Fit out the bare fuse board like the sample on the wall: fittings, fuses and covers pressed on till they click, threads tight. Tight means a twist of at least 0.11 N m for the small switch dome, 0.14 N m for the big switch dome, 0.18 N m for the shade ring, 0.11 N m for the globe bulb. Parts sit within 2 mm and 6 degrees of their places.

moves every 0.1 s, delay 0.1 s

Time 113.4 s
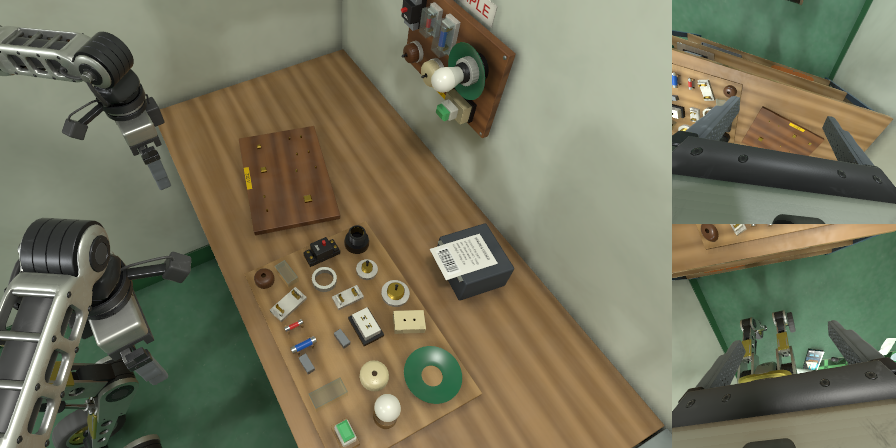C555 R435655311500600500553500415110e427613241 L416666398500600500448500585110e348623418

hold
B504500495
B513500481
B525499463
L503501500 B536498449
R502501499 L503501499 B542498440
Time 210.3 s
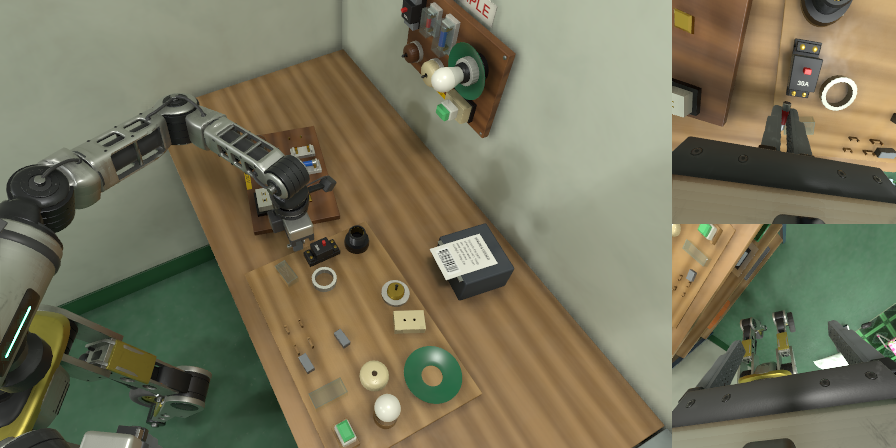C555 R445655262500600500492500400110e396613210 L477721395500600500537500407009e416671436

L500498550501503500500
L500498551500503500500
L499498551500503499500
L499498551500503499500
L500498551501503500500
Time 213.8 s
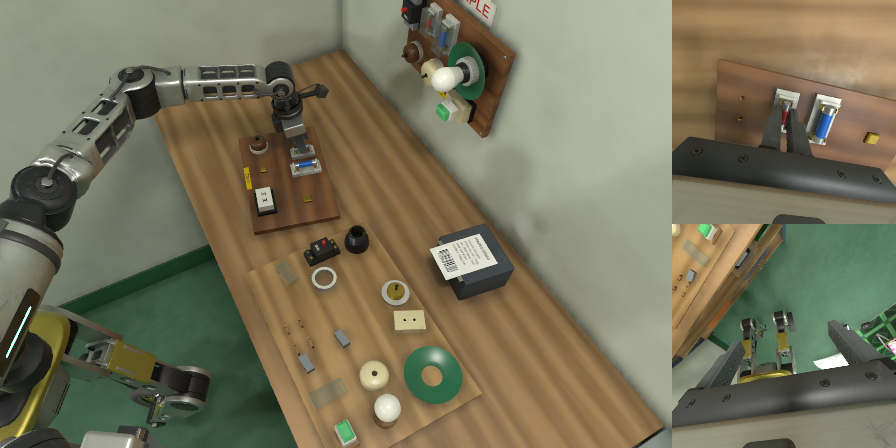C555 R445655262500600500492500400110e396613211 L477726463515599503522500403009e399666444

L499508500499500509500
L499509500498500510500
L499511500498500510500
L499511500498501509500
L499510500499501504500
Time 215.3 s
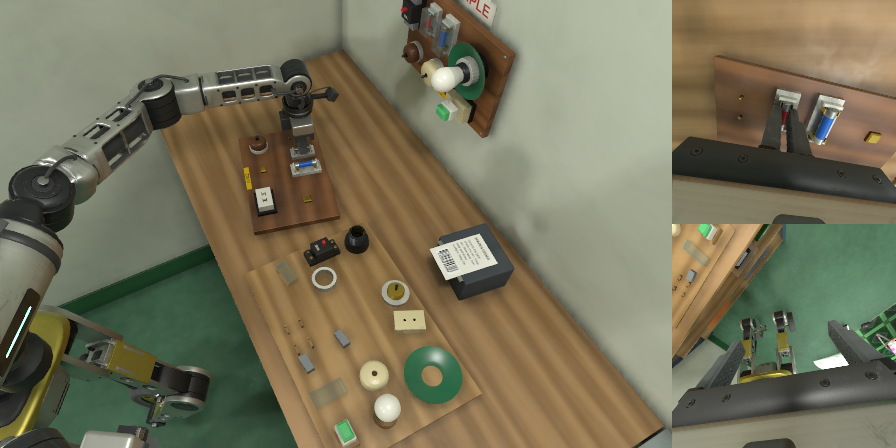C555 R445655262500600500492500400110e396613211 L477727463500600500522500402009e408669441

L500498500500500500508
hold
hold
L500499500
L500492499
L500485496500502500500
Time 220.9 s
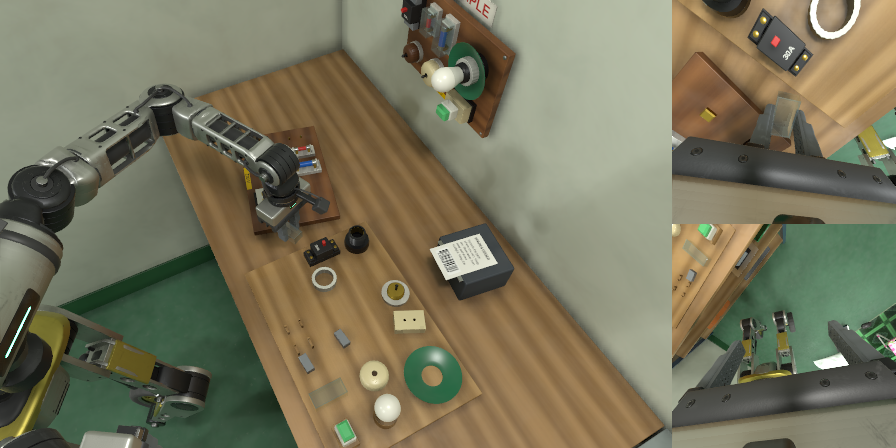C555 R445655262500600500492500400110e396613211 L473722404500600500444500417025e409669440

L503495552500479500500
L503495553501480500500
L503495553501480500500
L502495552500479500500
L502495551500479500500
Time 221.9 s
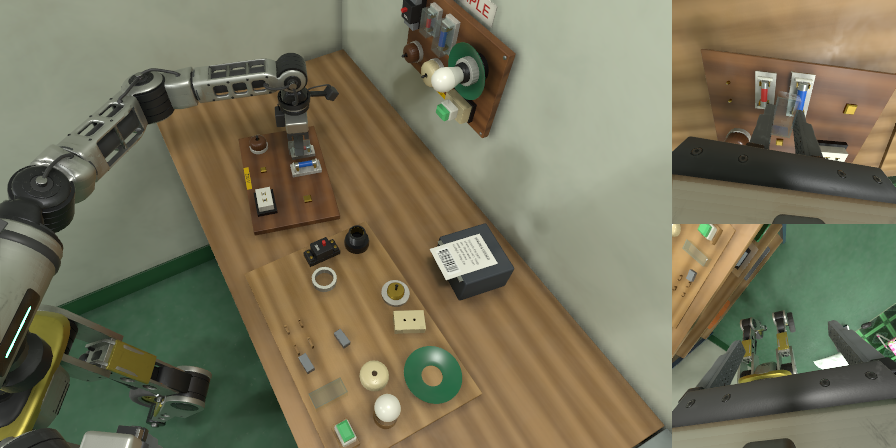C555 R445655262500600500492500400110e396613211 L476718459500600499517499401025e407666442

L502511510
L501509503501499500500
hold
hold
L499503500
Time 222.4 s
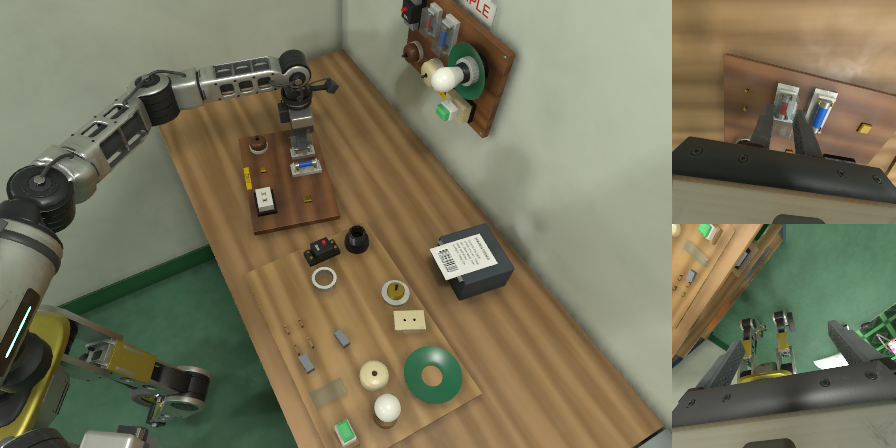C555 R445655262500600500492500400110e396613211 L476721463500600501522501403025e408667441

L499506500499499500500
L500508500
L501507500
L500506500
L500504499
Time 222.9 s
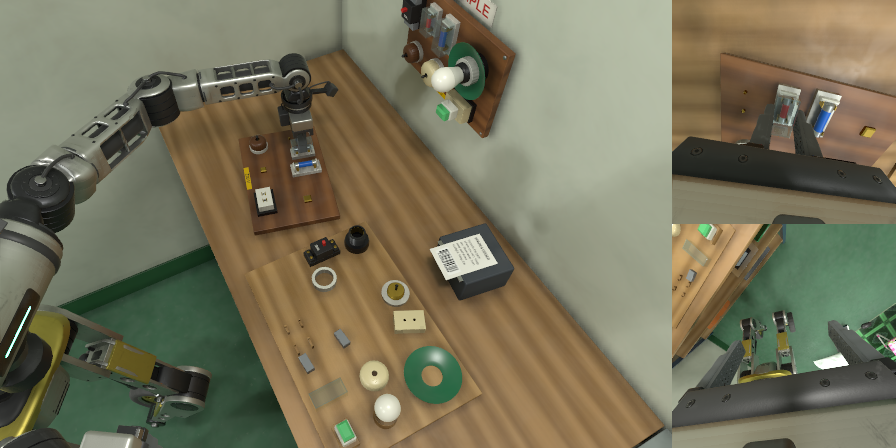C555 R445655262500600500492500400110e396613211 L476724463500600500523500403025e408668441

hold
L500501500
hold
hold
L500503500
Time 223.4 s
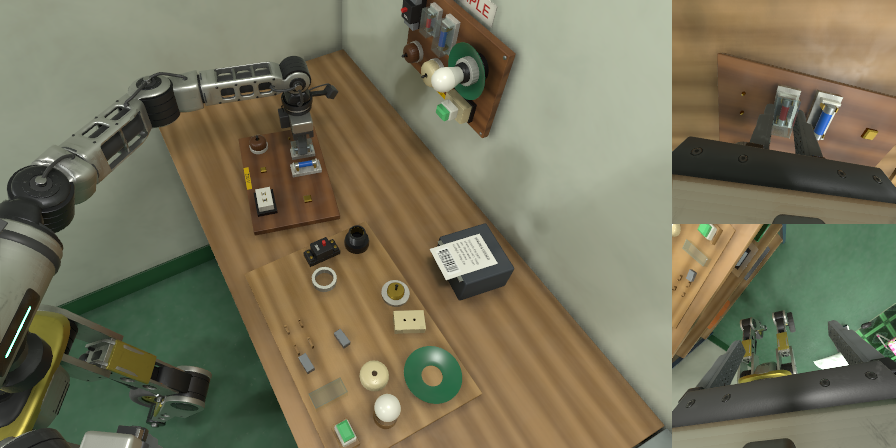C555 R445655262500600500492500400110e396613211 L476725463500600500523500403025e408668441

L500506500
L500507500
L500506500
L500509500
L500512500
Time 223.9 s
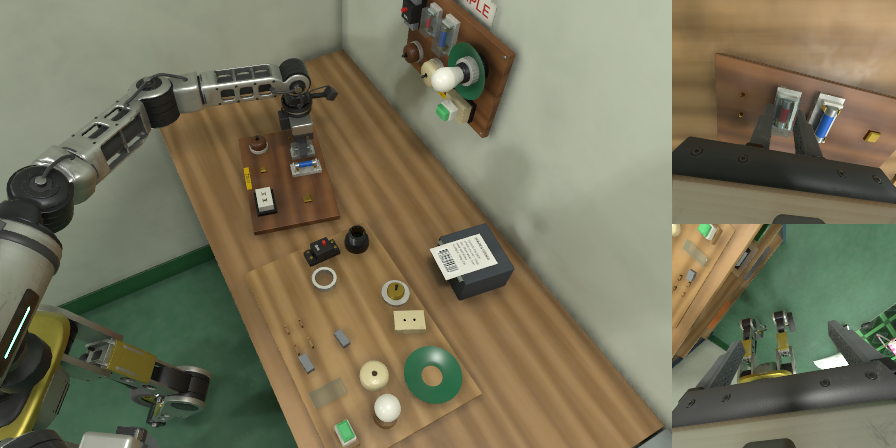C555 R445655262500600500492500400110e396613211 L476726463500600500523500403025e408668441

hold
hold
L500507500
L499503500
L499500500
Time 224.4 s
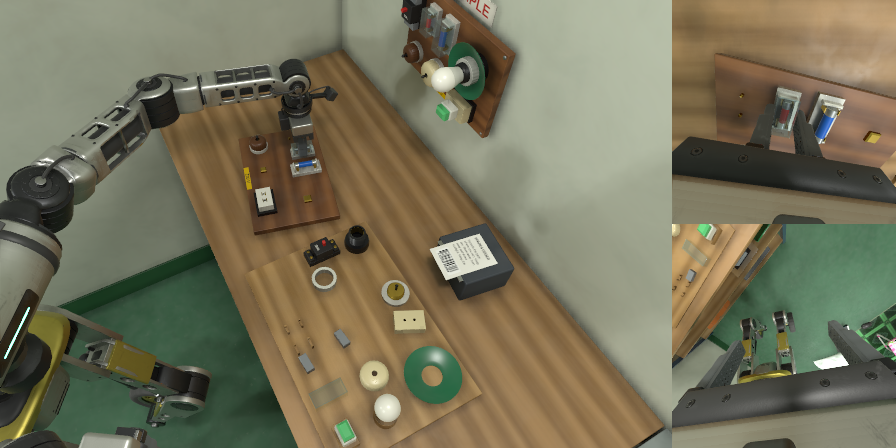C555 R445655262500600500491500400110e396613211 L476727463500600500523500403025e408668441

L499498500
hold
hold
L499498500500500500510
L499498500500500500507
L500499500
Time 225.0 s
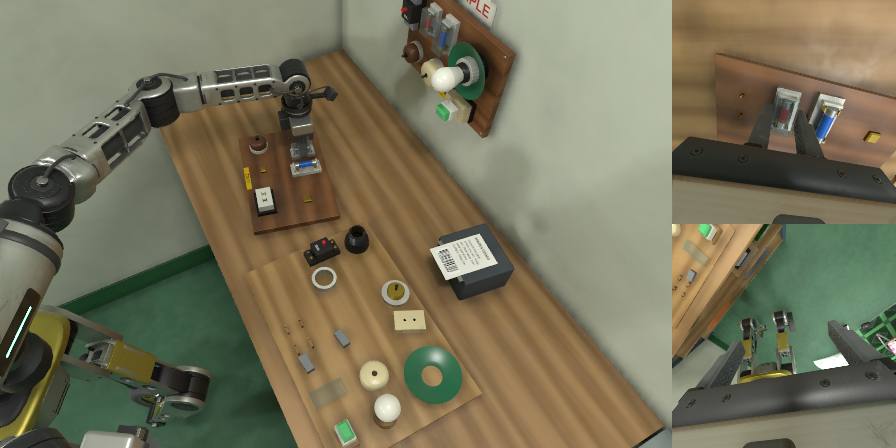C555 R445655262500600500492500400110e396613211 L476726463500600500524500403035e407668441

hold
L500496500
L500489500
L500484494
L499484483500501500500
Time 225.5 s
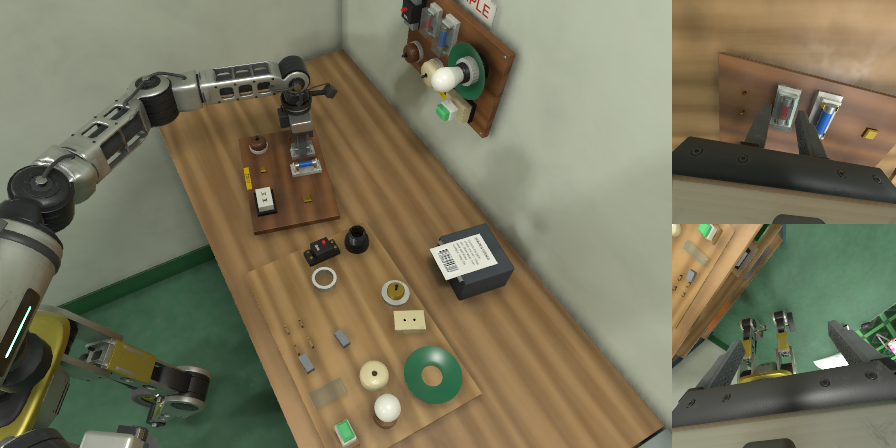C555 R445655262500600500492500400110e396613211 L476724463500600500523500403032e407667441

L497487471
L497493461500502500500
L496498456
L496500454499502501500
L497499453499503501518
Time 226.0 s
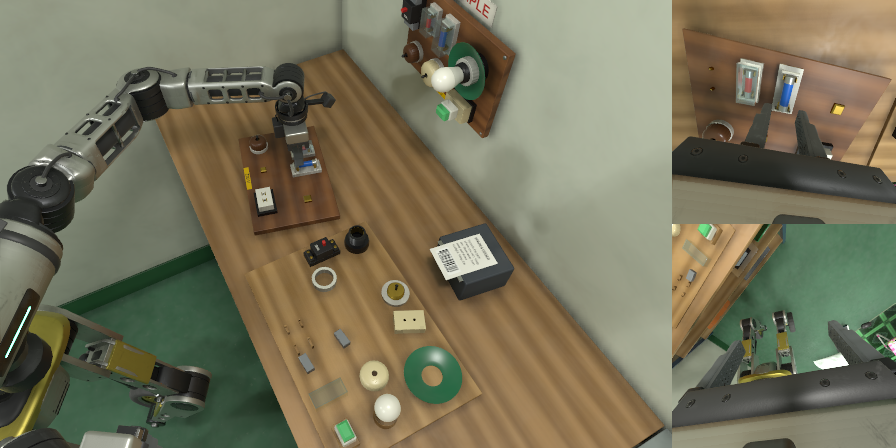C555 R445655262500600500492500400110e396613211 L474718444500600501521500402032e402665443

L497499454
L496500458500502500500
L497500465
L498500473499501500500
L499500480499501500500
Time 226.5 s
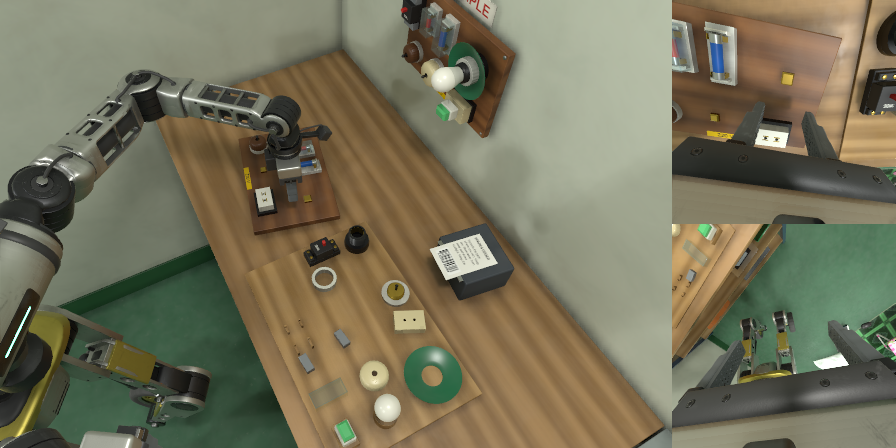C555 R445655262500600500492500400110e396613211 L472718422500600501517501401050e404666443

L499500488
L499500495
L500500499
hold
hold
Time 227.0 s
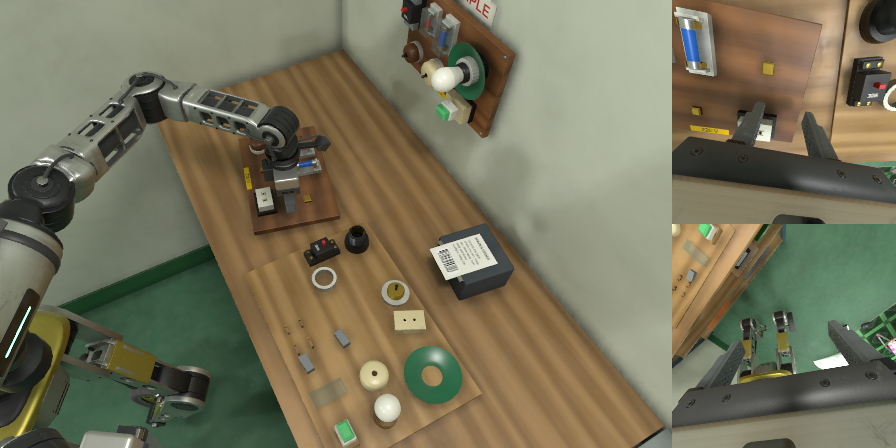C555 R445655262500600500492500400110e396613211 L472718417500600500516500401050e404667442

B504500497
B516500488
B532499476
B544499468
L502501498 B548499465
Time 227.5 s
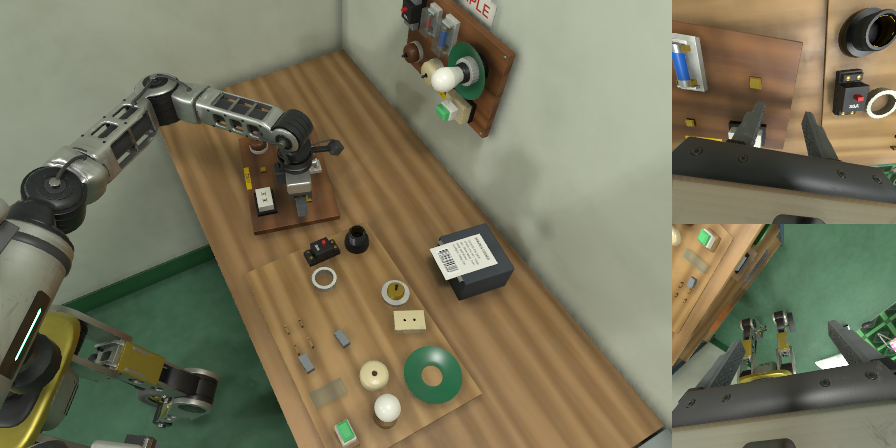C555 R451655257500600500487500401110e401613207 L486718411501600500511500401050e424667438

B542499468
B530499477
B513499490
L498499502
hold
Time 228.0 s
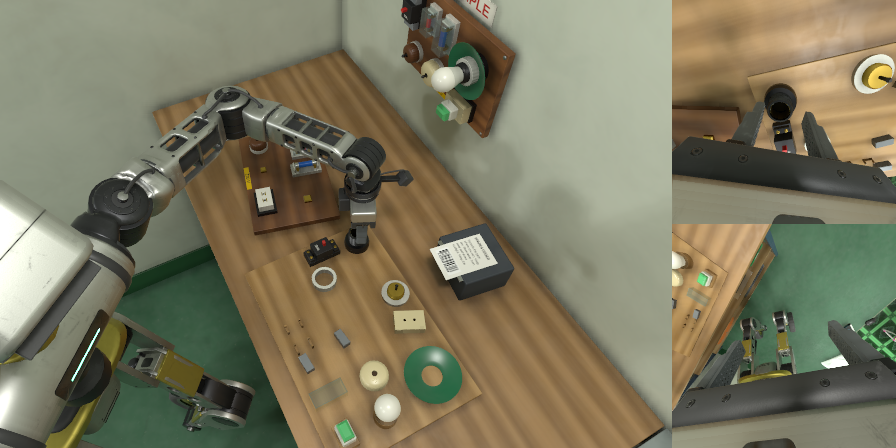C555 R463656247500600500478500402110e407613203 L510718397500600500503500400050e446667431

hold
hold
hold
hold
L500506501
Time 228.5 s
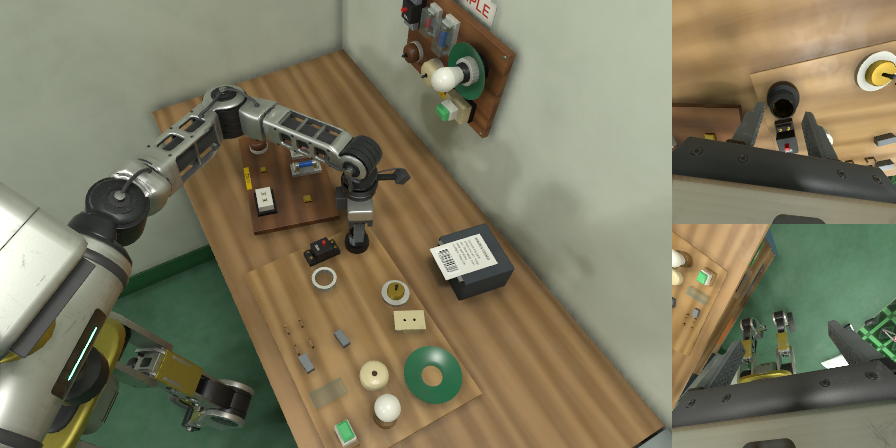C555 R462655248500600500478500402110e407613203 L509718398500600500503500400050e445667432

L500512501
L500516501
L500518500
L500516500
L500512500
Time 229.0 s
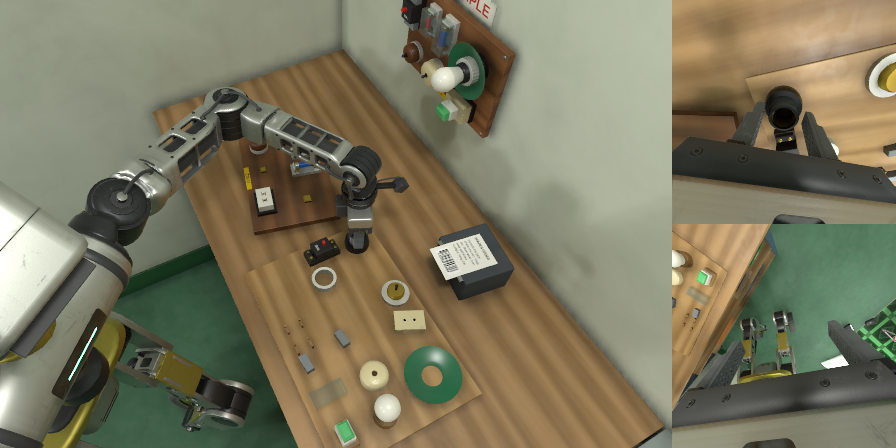C555 R462655248500600500478500402110e407613203 L509726398500600500503500400050e445668432

L500509500
L500505500
hold
hold
L500501500500500500496
hold
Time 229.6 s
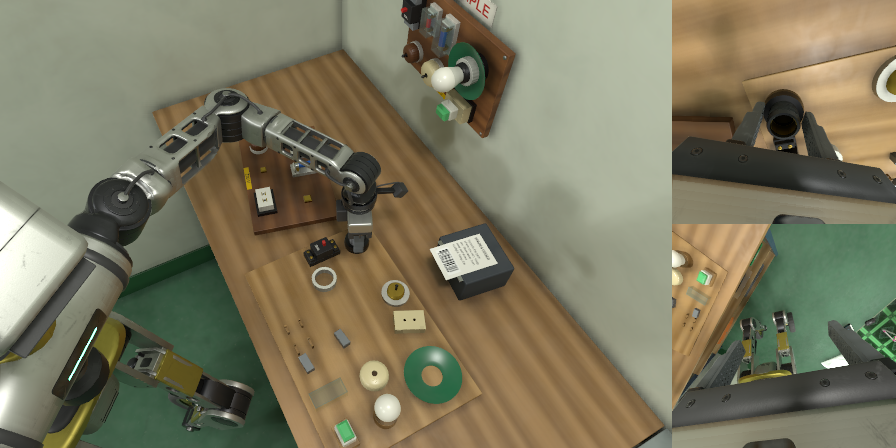C555 R462655247500600500478500402110e407613203 L509728398500600500503500400049e445669432

L500501500500500500496
hold
L500501500500500500496
hold
L500501500500500500496
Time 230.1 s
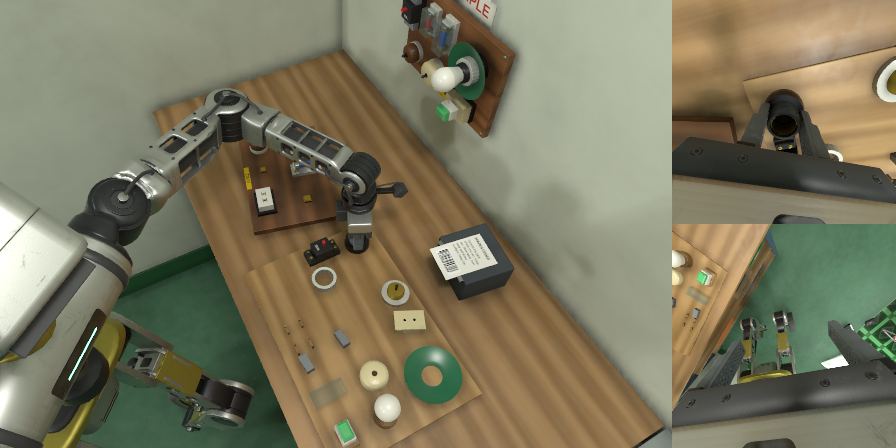C555 R462655247500600500478500402110e407613203 L509729398500600500503500400038e445669432

hold
hold
hold
L499492501500500500496
L496484503
L490478510500501500500
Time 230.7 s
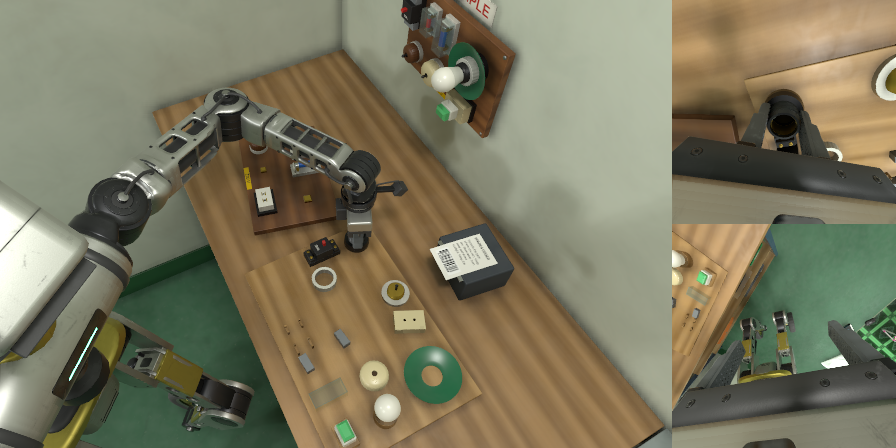C555 R462655248500600500478500402110e407613203 L508725399500600500503500400037e444668432

L482479519
L472485529500502500500
L465492536
L463495538499502500500
L464497537499503501500
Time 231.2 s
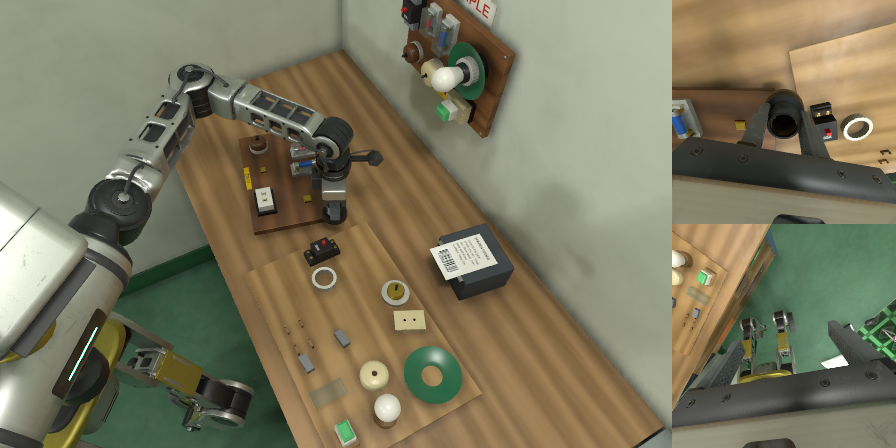C555 R462655248500600500478500402110e407613203 L493718415501600500500500400037e425655439

L469498532
L475501525501501500500
L484507516501501500500e484494500
L492511508
L498508503
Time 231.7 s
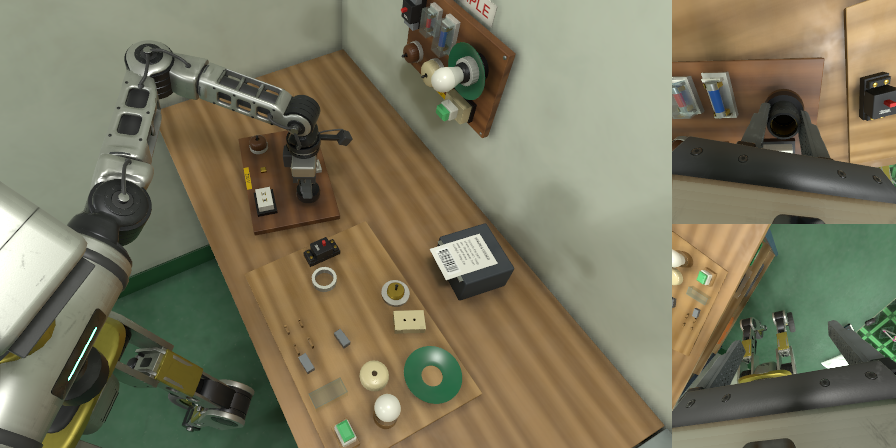C555 R462655248500600500478500402110e407612203 L481720427500600500497500400037e413648440

hold
hold
L500504500
L500508500
L500507500
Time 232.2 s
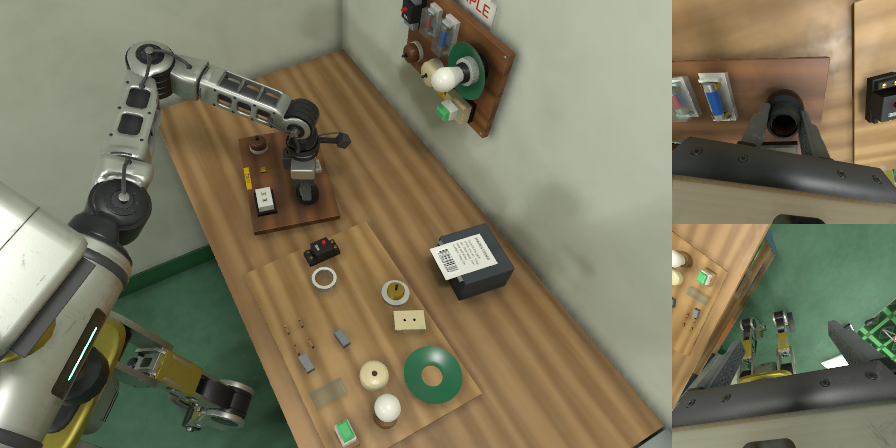C555 R462655248500600500478500402110e407613203 L481723427500600500497500400037e413648440

L500505500
L500505500
L500506500500499500500
L500507500500492500500
L500507500500485500500
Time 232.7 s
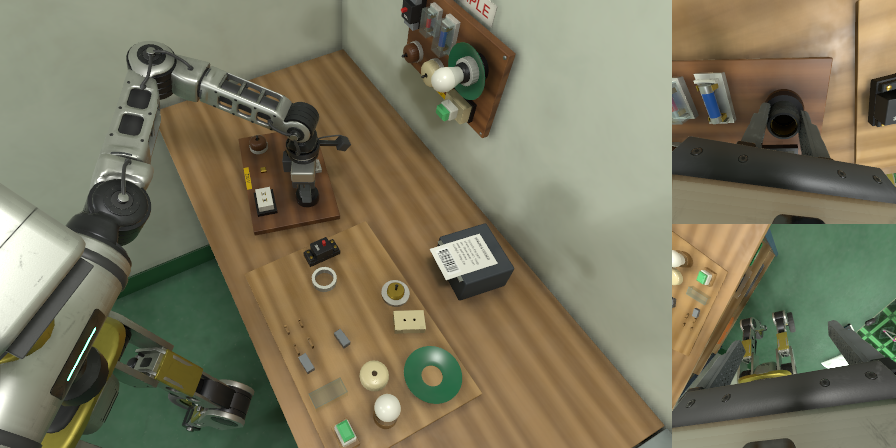C555 R462655247500600500478500402110e407612203 L481724427500600500502500400037e413648440

L500507500500483500500
L500507500500482501500
L500507500500481501500
L500507500499481500500
L500507500500482500500
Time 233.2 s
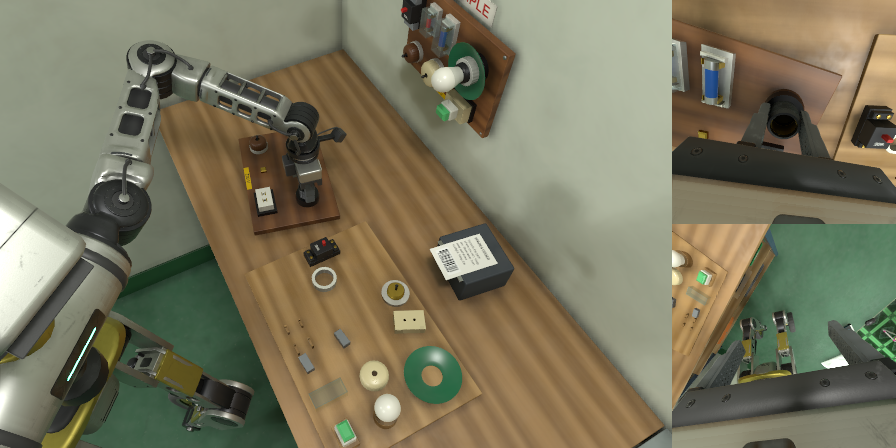C555 R462655247500600500478500402110e407613203 L481724427500600500535500406037e413648440

L500507500500482500500
L500507500499482500500
L500507500499481500500
L501507500500481500500
L501506500500483500500
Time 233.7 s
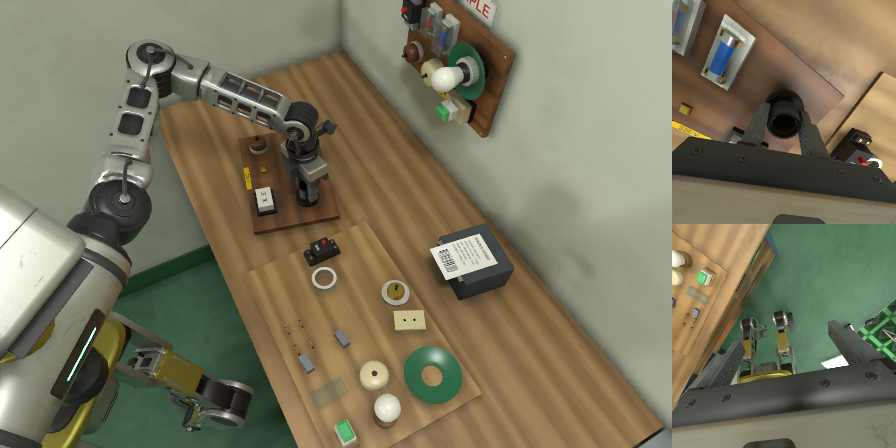C555 R462655247500600500478500402110e407613203 L481724427500600500565500424037e414647440

L501506500500490500500
hold
hold
L500506500500492500500
L500506500499484500500
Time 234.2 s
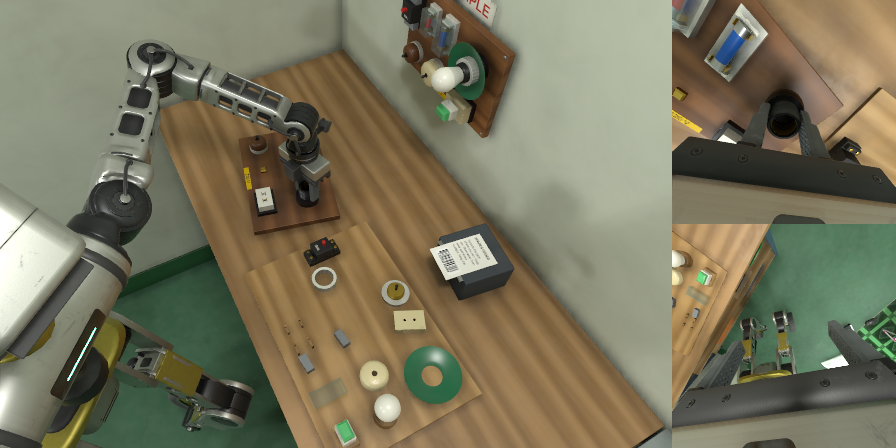C555 R462655247500600500478500402110e407613203 L481724427500600501575500434037e414647440

L500505500499482500500e501503500
L501505500500482500500e499505501
L501504500500482500500e502501500
L500504499500481500500e501499500
L500504499500480500500
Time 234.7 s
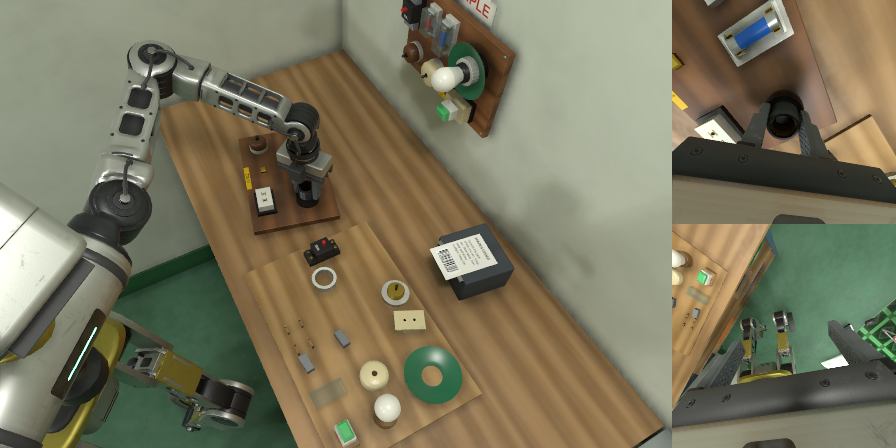C555 R462655247500600500478500402110e407613203 L481725427500600500592500461037e413648440

L500504498499480500500
L500504498499480500506
L500504497499480500500
L500504497498480500500
L500504497498482500500
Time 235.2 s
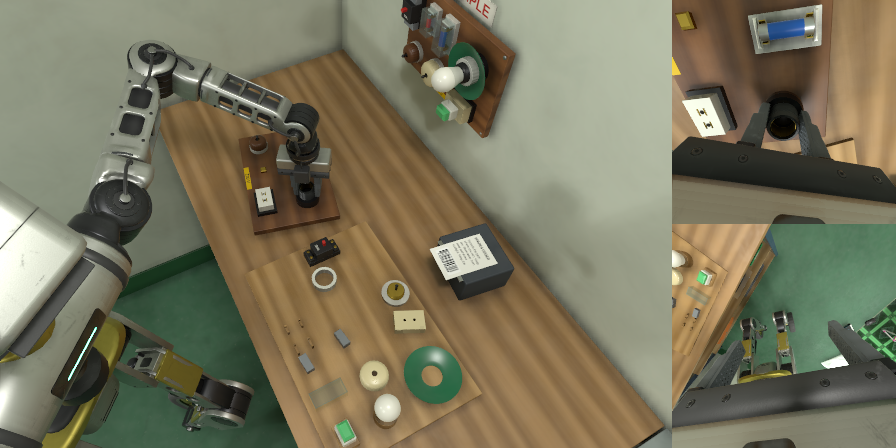C555 R462655247500600500478500402110e407613203 L481725428500600501600500495037e414648440

hold
L501504498499499500506
L501506498
L501508498
L501510498
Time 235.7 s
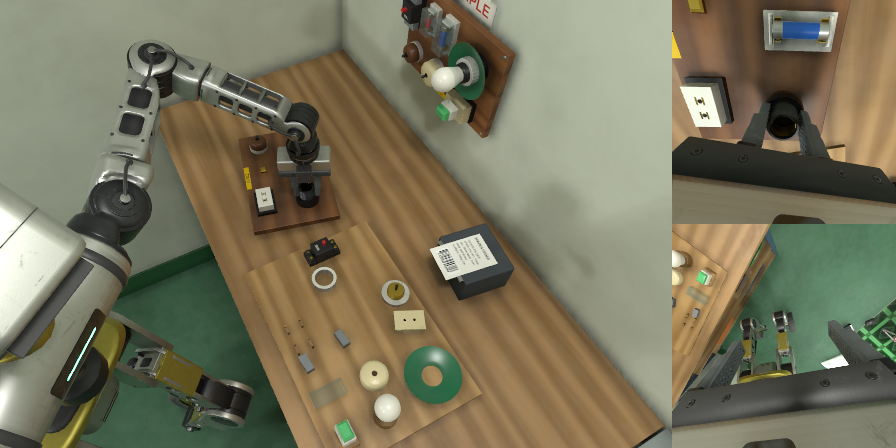C555 R462655247500600500478500402110e407612203 L481725428500600501600500502037e414648440

L501512498
L501513498
L501512497
L501513497
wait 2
L500508498
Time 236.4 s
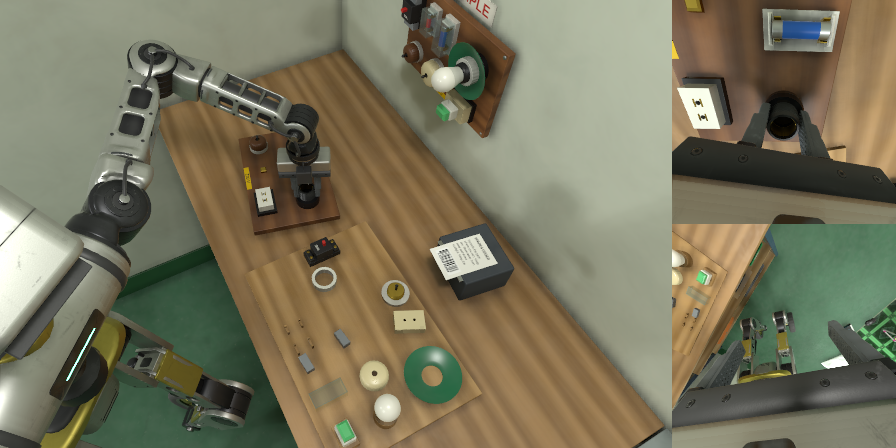C555 R462655247500600500478500402110e407612203 L481726428500600500600500502037e414648440

L500504499
L500501499
L501499499
L501498499
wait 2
L500498499500500500510
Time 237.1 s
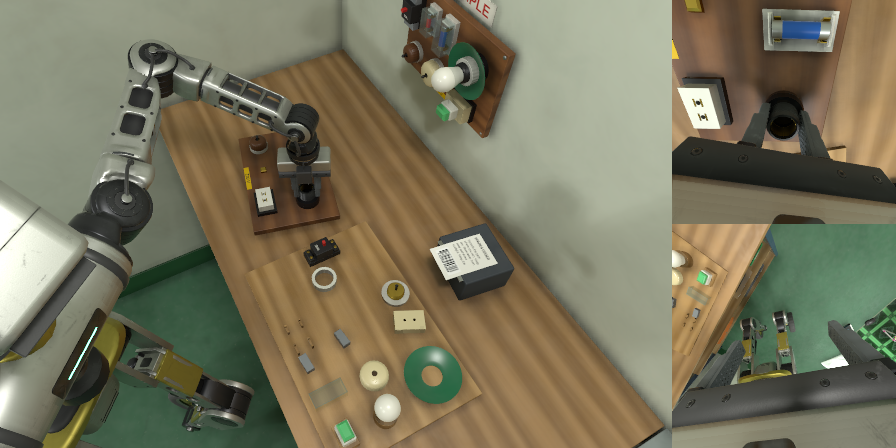C555 R462655248500600500478500402110e407613203 L481726428500600500600500502037e414647440

L500498499500500500508
hold
L500500501
L500496501
L500488500
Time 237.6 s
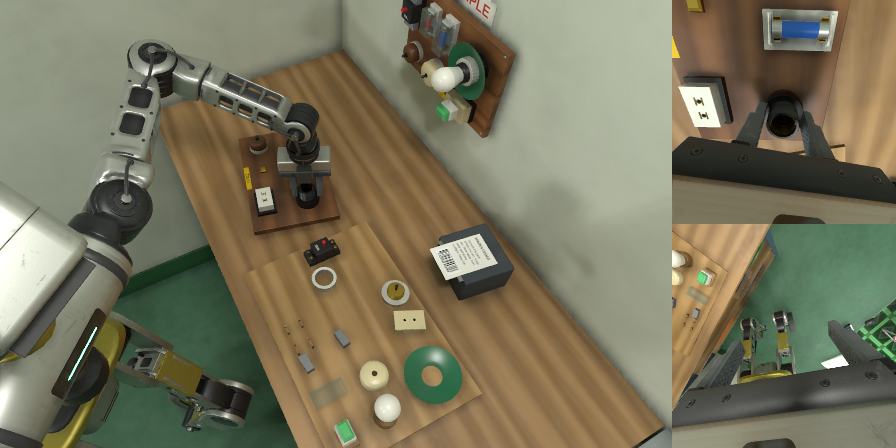C555 R462655248500600500478500402110e407612203 L481724428500600500600500502045e414647440

L501480496500503500500
L502476490500509500500
L505480480500518500500
L508489468500528500500e513511501
L510497461500534500500e519515501
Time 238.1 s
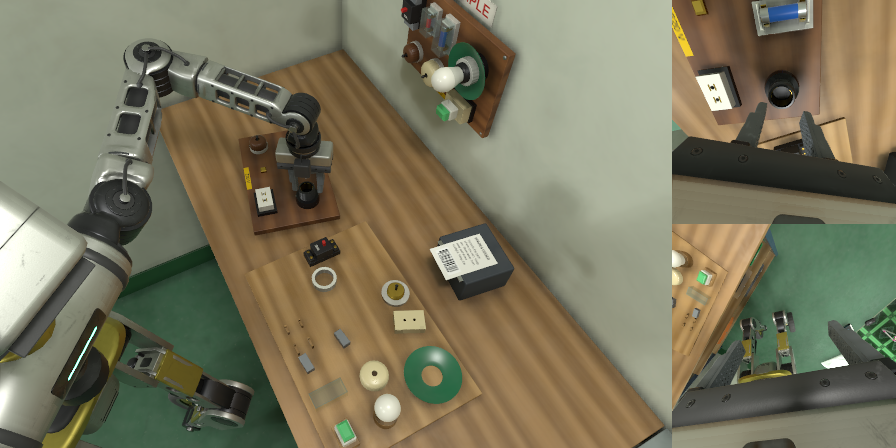C555 R462655247500600500478500402110e407613203 L483714419500600500597500475045e415649440

L510500460500535500500e523516500
L510502460500535500500
L510502460499535500500
L509502464499531500500
L507502469500526500500
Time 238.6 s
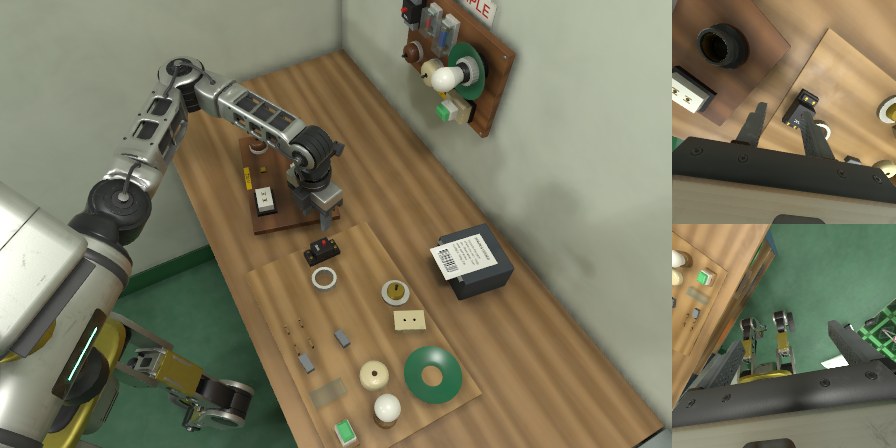C555 R462655247500600500478500402110e407613203 L488715397500600500562500421045e429658438

L505505478500519500500
L503510488500510500500
L501511496500504500500
hold
hold
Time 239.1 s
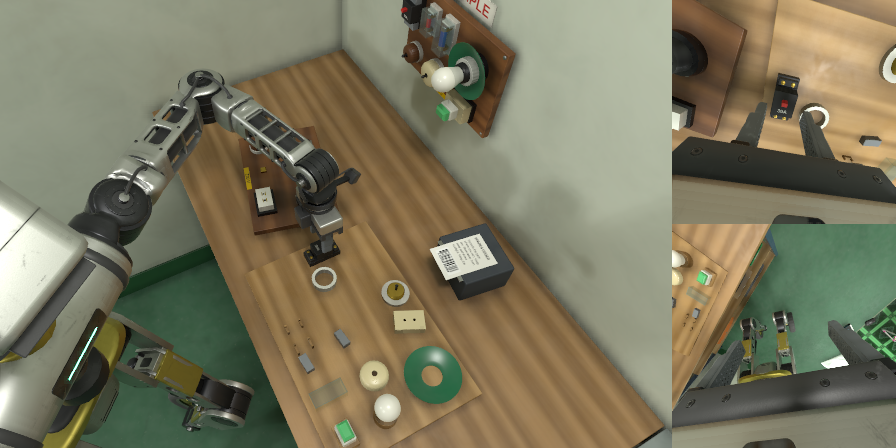C555 R462655248500600500478500402110e407613203 L490718391500600500545500411045e434661437

hold
hold
L500506500
L499513501
L499517501
L500518500
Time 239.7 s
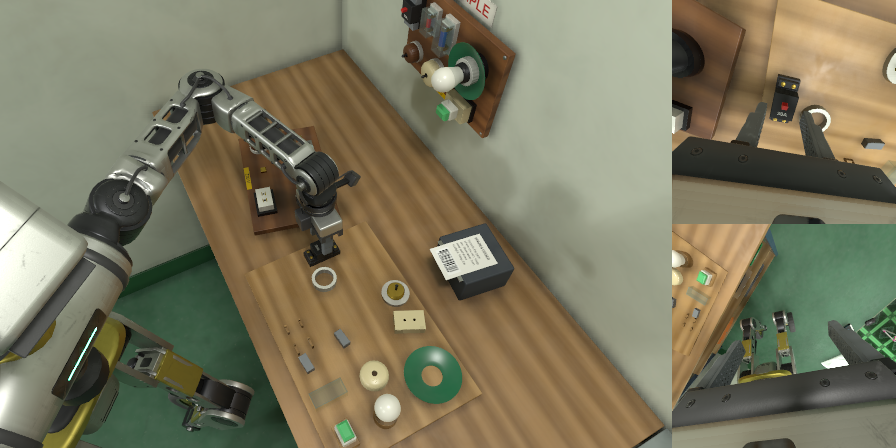C555 R462655247500600500478500402110e407613203 L489722391500600500546500411045e434662437

L500517499
L500514500
L500508500
L500505500
hold
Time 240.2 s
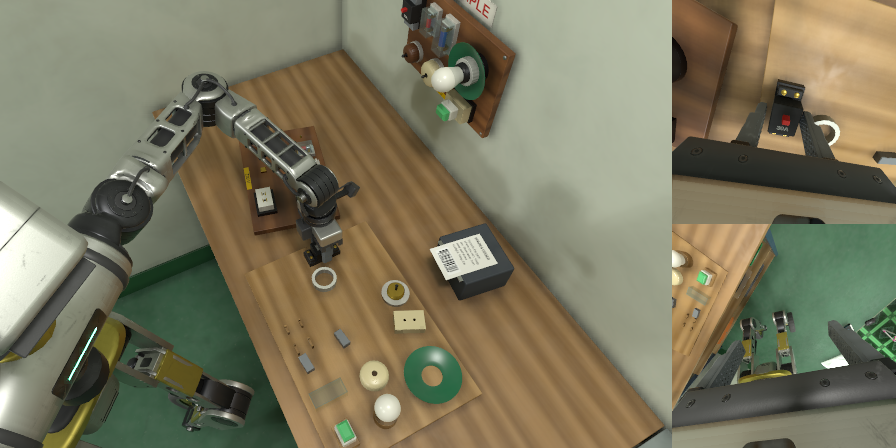C555 R462655248500600500478500402110e407613203 L490729391500600500546500411045e435663437

hold
L500500500500500500460
L500500500500500500460
L500500500500500500460
L500500500500500500490
